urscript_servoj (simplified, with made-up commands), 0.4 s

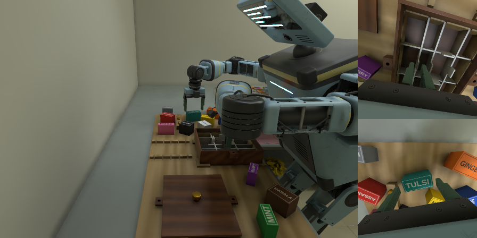R joints 103 78 -83 113 87 -88 -68, 422 -416 85, 0 0 -100, -97 -23 0, 92. L joints 114 10 -96 119 87 -85 108, 321 -17 82, 1 0 -100, 0 -100 0, 18. Torso joints 435. Base. Camera 558 754 511, -4 -92 -39, -100 4 2
right: servoj([1.8004, 1.3529, -1.4491, 1.9775, 1.5153, -1.5385, -1.1846])
right: rq_move(42)
left: servoj([1.9895, 0.1828, -1.6723, 2.0722, 1.5252, -1.4772, 1.8931])
left: rq_move(213)
set_torso([0.435])
set_base([0.000, 0.000, 0.0000])

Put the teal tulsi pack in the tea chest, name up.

right: servoj([1.7544, 1.3503, -1.4669, 1.9688, 1.4857, -1.4811, -1.1886])
right: rq_move(49)
left: servoj([2.0310, 0.1862, -1.6132, 2.0784, 1.5938, -1.5156, 1.8921])
